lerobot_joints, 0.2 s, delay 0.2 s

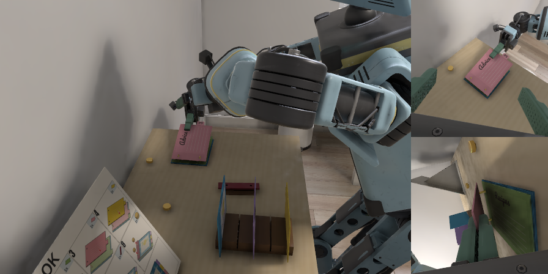R joints 78 37 -72 55 -32 70 -14, 569 -169 857, -3 96 -29, 1 -29 -96, 1. L joints -30 134 53 132 -124 23 54, 467 70 1085, 49 -65 -58, -83 -55 -7, 110. Torso joints 440. Base. Camera 270 978 1537, 17 -84 -52, -98 -19 -2
{"right_j1.pos": 78.3, "right_j2.pos": 36.8, "right_j3.pos": -72.1, "right_j4.pos": 55.5, "right_j5.pos": -32.4, "right_j6.pos": 70.2, "right_j7.pos": -14.1, "right_grip.pos": 1, "left_j1.pos": -29.7, "left_j2.pos": 133.7, "left_j3.pos": 53.3, "left_j4.pos": 131.6, "left_j5.pos": -123.6, "left_j6.pos": 22.8, "left_j7.pos": 53.5, "left_grip.pos": 100, "t1.pos": 440.4, "forward.pos": 0.0, "left.pos": 0.0, "turn_left.pos": 0.0}

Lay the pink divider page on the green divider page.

{"right_j1.pos": 78.0, "right_j2.pos": 36.4, "right_j3.pos": -72.0, "right_j4.pos": 54.7, "right_j5.pos": -32.4, "right_j6.pos": 70.4, "right_j7.pos": -14.7, "right_grip.pos": 0, "left_j1.pos": -29.7, "left_j2.pos": 133.7, "left_j3.pos": 53.4, "left_j4.pos": 131.6, "left_j5.pos": -123.6, "left_j6.pos": 22.9, "left_j7.pos": 53.5, "left_grip.pos": 100, "t1.pos": 440.4, "forward.pos": 0.1, "left.pos": 0.1, "turn_left.pos": 0.0}
